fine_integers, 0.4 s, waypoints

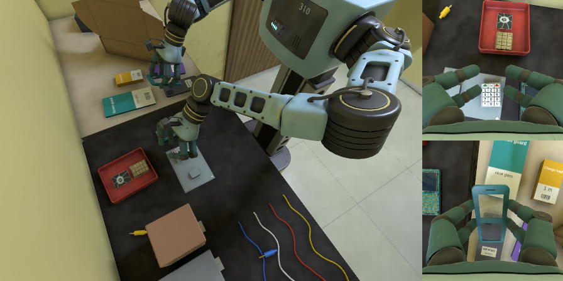R 495 -141 77, 47 6 -88, 13 -99 0, 46, tips 19 -33 130, 19 29 131, -19 28 131, -19 -33 131. L 582 123 56, 63 10 -77, 16 -99 1, 34, tips 19 25 109, 19 -25 110, -19 -25 109, -19 25 109. Base. Camera 622 405 597, -27 -42 -87, -88 48 4
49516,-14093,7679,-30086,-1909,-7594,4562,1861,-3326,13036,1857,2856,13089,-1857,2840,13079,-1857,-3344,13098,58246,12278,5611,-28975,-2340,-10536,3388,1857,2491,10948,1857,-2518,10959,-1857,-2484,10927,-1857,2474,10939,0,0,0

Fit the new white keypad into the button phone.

49551,-14109,7662,-30090,-1905,-7593,3062,1860,-298,12125,1857,-1717,10499,-1857,-1632,10497,-1857,1276,11093,56692,12406,5136,-28969,-2617,-10260,3376,1857,2506,10954,1857,-2499,10991,-1857,-2508,10938,-1857,2501,10950,-7,23,2
